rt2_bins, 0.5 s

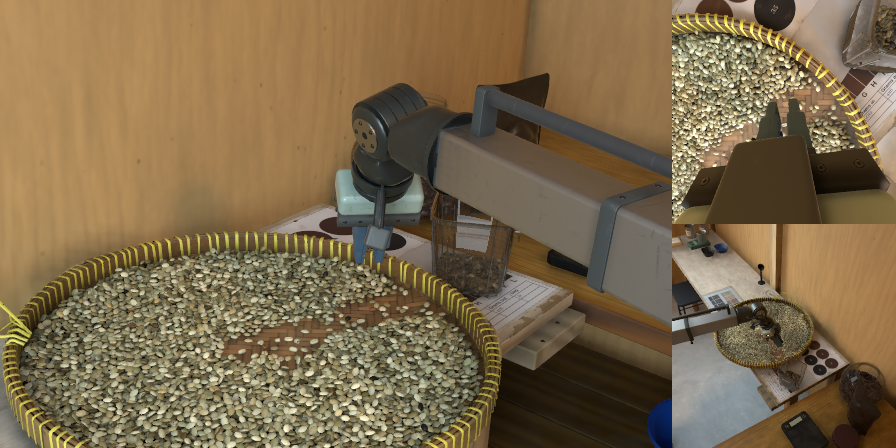R 925 -252 92, 34 -31 -89, -67 -74 0, 13. Camera 283 590 591, 58 -71 -40, -76 -65 3

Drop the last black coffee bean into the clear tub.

0 132 148 87 125 125 138 221
